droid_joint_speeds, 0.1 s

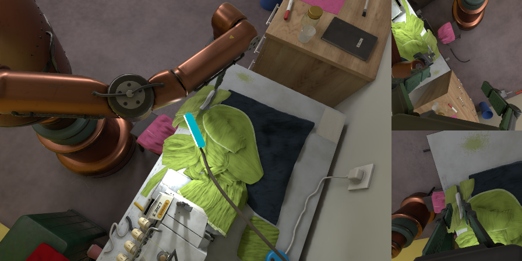R joints 77 35 -53 46 -111 99 -25, 710 -202 853, -9 -9 -99, 74 -67 -1, 27. L joints 130 25 -98 49 131 -97 48, 677 -6 1206, 0 0 -100, 0 100 0, 138. Torso joints 345. Camera 495 -626 1592, 12 31 -94, 96 -28 3

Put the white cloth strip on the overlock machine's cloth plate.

[0.03, -0.06, 0.00, -0.13, -0.02, -0.01, -0.04, 0.81, 0.00, -0.01, 0.00, -0.02, 0.00, 0.00, 0.00, 0.00, 0.000]
